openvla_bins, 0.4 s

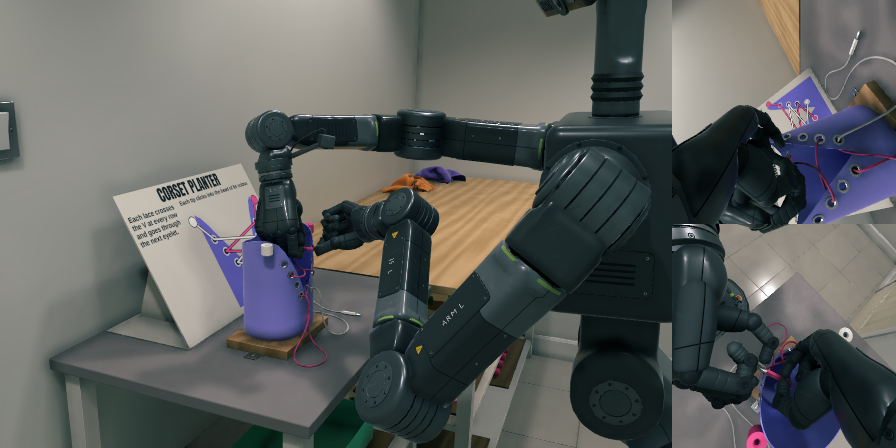R -64 51 1146, 25 75 62, -10 65 -75, 0, tips 18 36 106, 19 53 108, 7 43 67, -10 41 60, -22 40 54. L -40 42 1143, -91 35 22, -14 25 -96, 7, tips 18 -31 107, 18 -63 108, 6 -44 72, -10 -41 62, -22 -39 58. Base. Camera 500, 1 -97 -25

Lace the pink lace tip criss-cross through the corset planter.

128 128 128 128 128 128 0 128 128 128 128 128 128 128 128 128 128 128 128 128 128 128 146 117 118 128 128 128 20 128 128 128 128 128 128 128 128 128 128 128 130 128 128 129 128 128 128
